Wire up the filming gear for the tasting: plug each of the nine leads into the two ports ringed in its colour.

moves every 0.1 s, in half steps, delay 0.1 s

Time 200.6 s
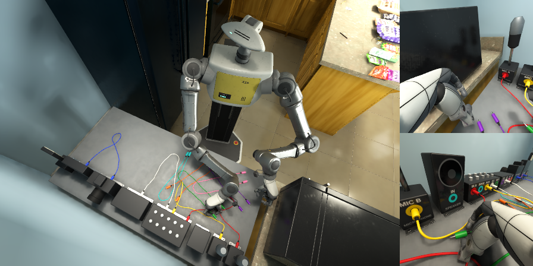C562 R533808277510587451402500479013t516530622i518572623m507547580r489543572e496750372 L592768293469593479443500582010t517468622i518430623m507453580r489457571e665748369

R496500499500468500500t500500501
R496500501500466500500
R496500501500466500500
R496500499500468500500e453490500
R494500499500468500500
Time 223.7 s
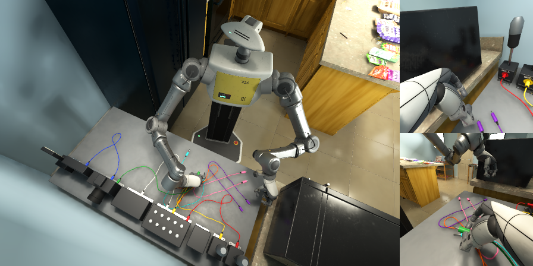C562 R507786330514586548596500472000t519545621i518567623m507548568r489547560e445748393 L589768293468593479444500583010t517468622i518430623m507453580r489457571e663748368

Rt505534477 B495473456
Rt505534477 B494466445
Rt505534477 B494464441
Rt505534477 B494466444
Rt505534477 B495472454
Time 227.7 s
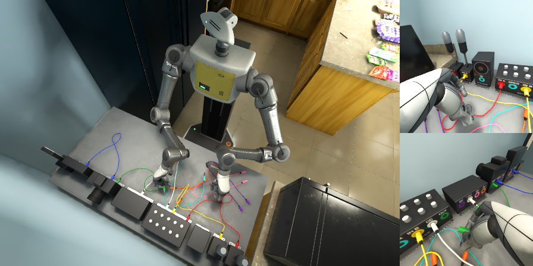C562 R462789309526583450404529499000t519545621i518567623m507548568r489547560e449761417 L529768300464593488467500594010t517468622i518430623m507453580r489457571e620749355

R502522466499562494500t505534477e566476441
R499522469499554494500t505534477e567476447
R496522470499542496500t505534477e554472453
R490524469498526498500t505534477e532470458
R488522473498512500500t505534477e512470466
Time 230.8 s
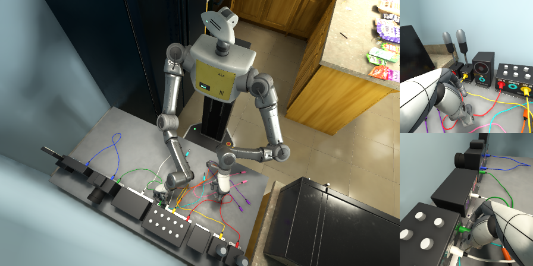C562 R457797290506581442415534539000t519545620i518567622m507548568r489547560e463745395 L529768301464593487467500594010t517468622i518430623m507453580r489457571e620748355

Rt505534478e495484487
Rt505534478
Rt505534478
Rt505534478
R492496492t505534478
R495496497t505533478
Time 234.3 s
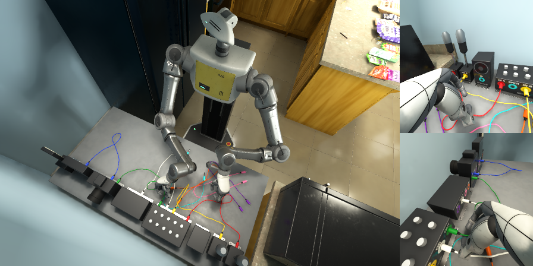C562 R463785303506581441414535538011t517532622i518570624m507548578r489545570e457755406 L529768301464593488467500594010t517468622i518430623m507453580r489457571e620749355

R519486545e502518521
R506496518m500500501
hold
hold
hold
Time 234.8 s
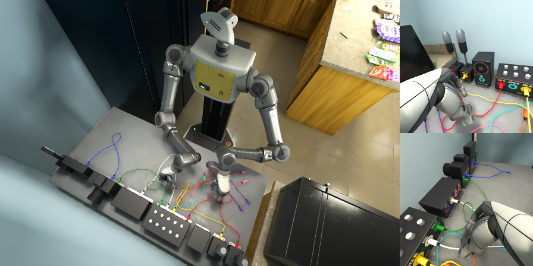C562 R466782311506581442414534539010t517532622i518570624m507547580r489543571e457757409 L529768300464593488467500594010t517468622i518430623m507453580r489457571e620749355

R499496504
hold
R500496502
hold
hold
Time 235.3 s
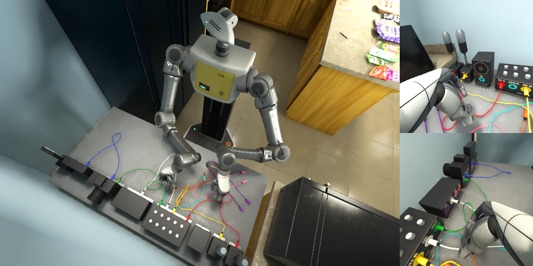C562 R466782311506581442414534539010t517532622i518570624m507547580r489543571e457757408 L529768300464593488467500594010t517468622i518430623m507453580r489457571e620749355

hold
B501505508
B502515524
B503526541
B503534552
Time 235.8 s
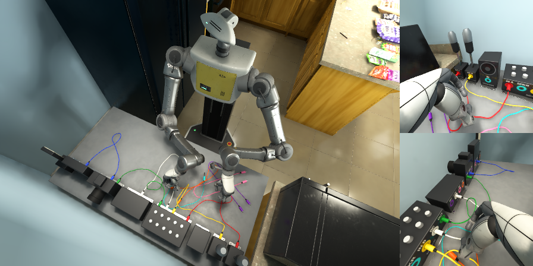C562 R481782304511581442412535533010t517532622i518570624m507547580r489543571e466757400 L543768297466593485460500592010t517468622i518430623m507453580r489457571e632749357

B503538557
B503536555
B503529545
B502518529
hold
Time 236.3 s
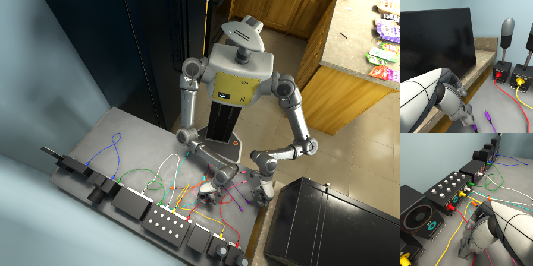C562 R526782288519581445407534518010t517532622i518570624m507547580r489543571e490757381 L589768292468592480445499584010t517468622i518430623m507453580r489457571e661749366

hold
hold
hold
hold
hold
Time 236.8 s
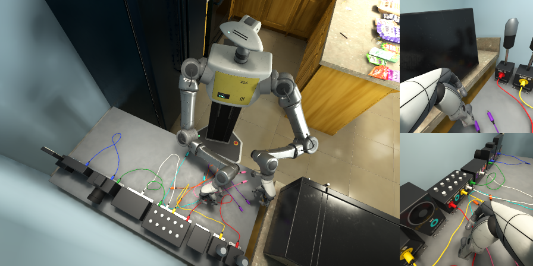C562 R526782287520581445408534517010t517532622i518570624m507547580r489543571e493757380 L589768293468593479445500583010t517468622i518430623m507453580r489457571e664748367

hold
hold
R513502523500484502500
R536504543501464506500 L500498502
R546502553500452508500
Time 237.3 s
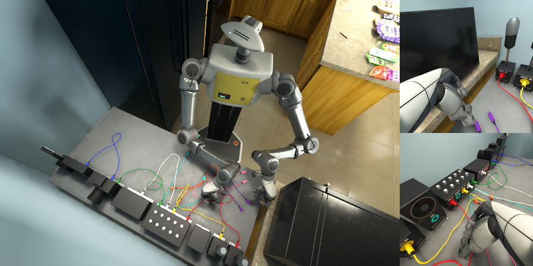C562 R529783290524582447406533509010t517532622i518570624m507547580r489543571e492758381 L589768292468593479445500583010t517468622i518430623m507453580r489457571e664749367

R547504558498442510500e454512523
R545504557498436510500e443506518
R543504555498434510500e444502514
R544500553496434509500e444496510
R542498550494434509500e443490508
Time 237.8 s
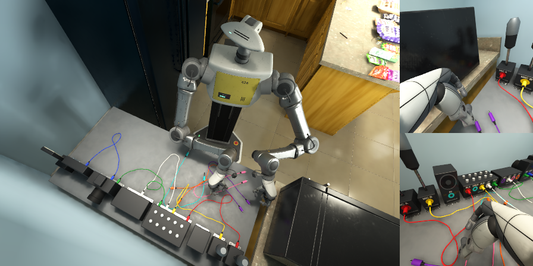C562 R544784307542585466416521450010t517532622i518570624m507547580r489543571e477761388 L589768292468593479445500583010t517468622i518430623m507453580r489457571e664749367

R542498548492434507500e444484504
R542498548492434507500e445480500
R542502548490432506500e448478497
R542506548491432504500e450476495
R544512551491432502500e454474494
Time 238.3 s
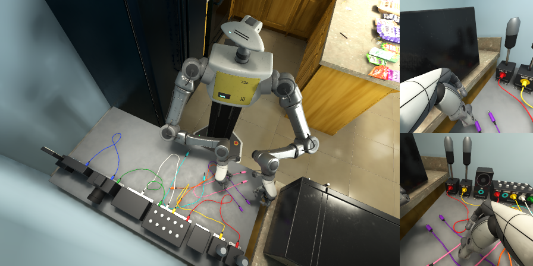C562 R557785321549586489461511409010t517532622i518570624m507547580r489543571e464756388 L589768292468593479445500583010t517468622i518430623m507453580r489457571e664749367

R546516551490434500500e461472491
R546524551490436500500
R544528549490440498500
R539528544493450496500
R531526536495462497500
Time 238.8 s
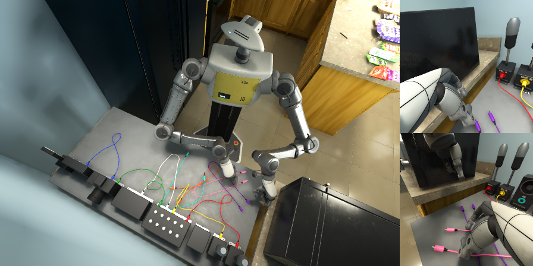C562 R570792335549587509516502401010t517532622i518570624m507547580r489543571e457751386 L589768292468593479445500583010t517468622i518430623m507453580r489457571e664748368

R516516520497478497500
R505502505
hold
hold
hold
hold
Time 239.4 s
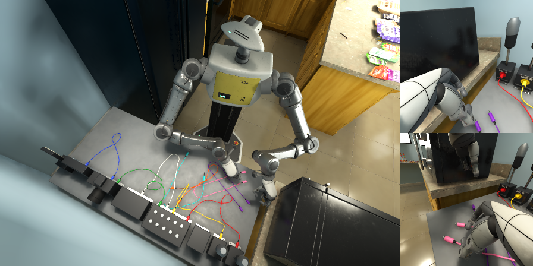C562 R572794337549586513526500403010t517532622i518570624m507547580r489543571e457751386 L589768292468593479445500583010t517468622i518430623m507453580r489457571e664748367

R500500500
hold
R500500500
hold
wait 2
R520516511500502500500e520514500
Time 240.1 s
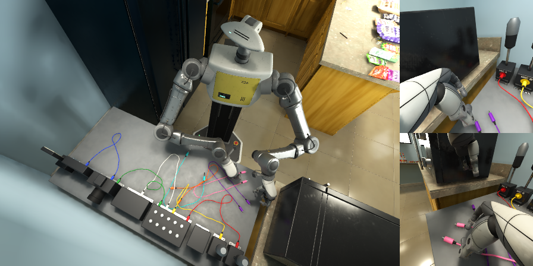C562 R572795337549586513526500403010t517532622i518570624m507547580r489543571e458751386 L589768292468593479445500583010t517468622i518430623m507453580r489457571e664748367

R539536519500504502500e543532510
R543538520500506502500e547536517
R533532516e537528517
R520530511e526522514
R509528506498502500500e515516514
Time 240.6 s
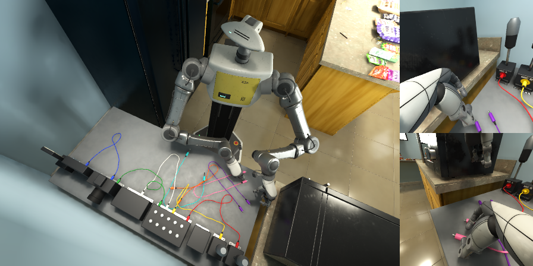C562 R582804340548587512523500403010t517532622i518570624m507547580r489543571e468759389 L590768293468593479445500583010t517468622i518430623m507453580r489457571e664749367

R503522505
R499516504
R498510502
hold
hold
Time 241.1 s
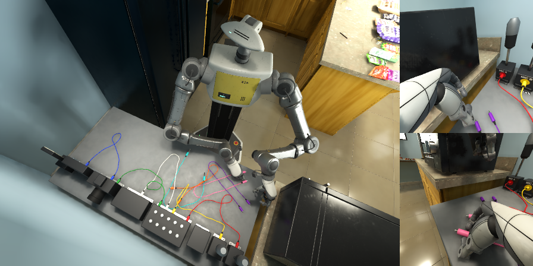C562 R582808341549587511522500402010t517532622i518570624m507547580r489543571e469760391 L589768293468593479445500583010t517468622i518430623m507453580r489457571e664748367

hold
R498500502500500498500t500503500i500497500
Rt501505500i501495500
R498500502500500498500
Rt501505500i501495500
Rt501504500i500495500
Rt500499500i499500500
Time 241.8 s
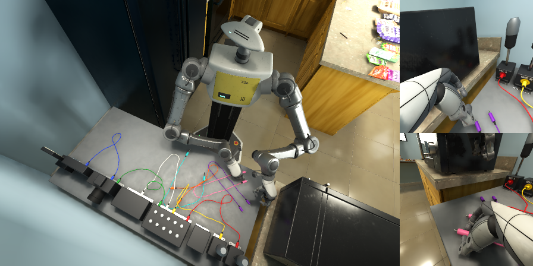C562 R582808341550586511522500402003t517537622i519564624m507547580r489543571e469761391 L589768292468593479445500583010t517468622i518430623m507453580r489457571e664748367

Rt501514494i502486492m500500498r500500498
Rt503529485i506473481m500500496r500500497
Rt504535481i507469477r500500497
R500498502t503529486i506474483m500500497r500500497
Rt502523490i504478487m500500497r500500497
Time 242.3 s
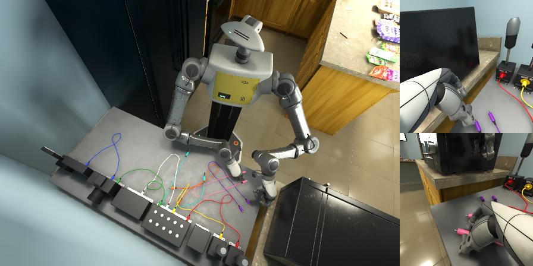C562 R582808341550586511522500402000t518540621i519562622m507547576r489543568e469761392 L589768292468593479445500583010t517468622i518430623m507453580r489457571e664748367

Rt501518493i503482491m500500497r500500497
R498494502t501517493i503483491m500500497r500500497
R498476502t501518493m500500497r500501497
R496454501500500502500t501518492m500500497r500501497
R489434495t501518492m500500497r500501497e483468465
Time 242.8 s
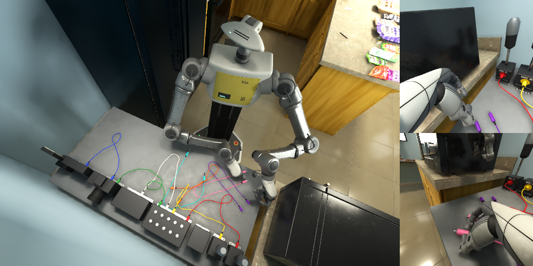C562 R582806341550586511522500402000t518539622i521562623m507547572r489544564e468760391 L589768292468593479445500583010t517468622i518430623m507453580r489457571e664748368

R478418487500502500500t502518492m500500497r500501498e472458461
R462400477495504497500t502520491i502481489m500501498e458454468
R447384470489508495500t502520491m500501498r500502499e448454476
R438380464487510493500t503524489i504478486e444452483
R435382461486510491500t504528486i506474483e443452491
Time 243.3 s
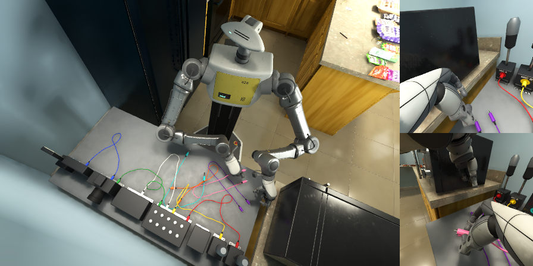C562 R573779334551586504517494402000t518539621i519562623m507548568r489546561e456747383 L589768292468593479445500583010t517468622i518430623m507453580r489457571e664749367

R436382457482512490500t504531483i507472480e446454494
R440384456482512490500t505534480i508469476e452458495
R448382449480514489500t505537477i508466472e465460492
R459380446478514487500t505537477e478464489
R472378442476516487500t505537478e494472482
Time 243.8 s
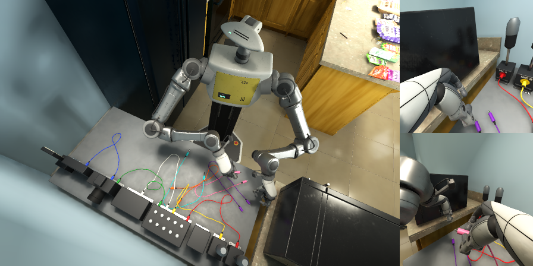C562 R558750322558580485506478403000t518540621i519562622m507548568r489547560e445738382 L589768292468593479445500583010t517468622i518430623m507453580r489457571e664748368

R482378445474518486500t505536478i508465473e508478475
R490374451473518484500t504535478e519484471
R495372460471518483500t505534478e527488469
R500366473469518483500t505534478i509464472e538492467
R503364488469520481500t505534478e545492465
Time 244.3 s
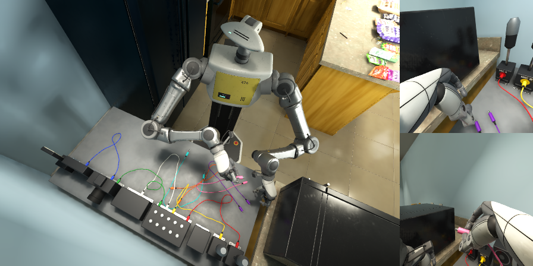C562 R553715306563565458487456411000t518542621i519564622m507548568r489547560e448731375 L589768292468593479445500583010t517468622i518430623m507453580r489457571e664749367

R499364504468520479500t505534478e544490467
R497366516467520480500t504534478e547488465
R492366529467520480500t504534478e547484465
R487366538467520480500t504534479e547474463
R486368544470518479500t504534479e545466463
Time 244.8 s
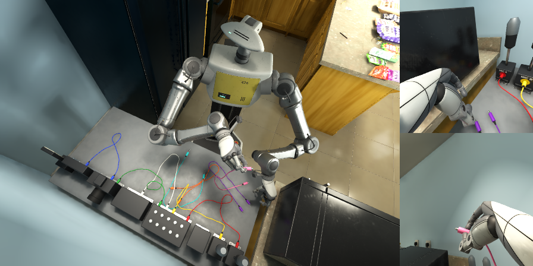C562 R551673307562534429460436435000t518543621i519565622m507548568r489547560e462724362 L589768292468593479445500583010t517468622i518430623m507453580r489457571e664749367

R486370546470518479500t504534478e548458461
R487370540469518481500t504534478e550446460
R491368531471518481500t504534478e548436459
R495364521471516481500t504534478e549426462
R497362514471516483500t504534478e544420467
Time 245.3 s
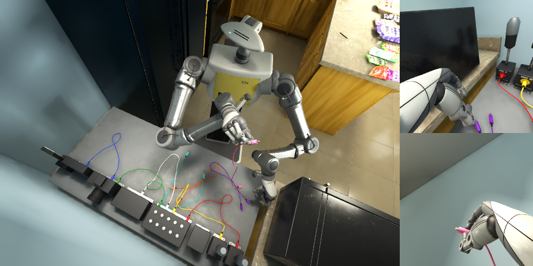C562 R548639315553505416441430459000t518543621i519565622m507548568r489547560e472712353 L589768292468593479445500583010t517468622i518430623m507453580r489457571e664748367

R498362508473514484500t504534478e543418473
R499362506475512482500t504534478e542412479
R499362504477512485500t504534478e538408484
R499366504480510487500t504534478e531408489
R499378504484508490500t504534478e528418496
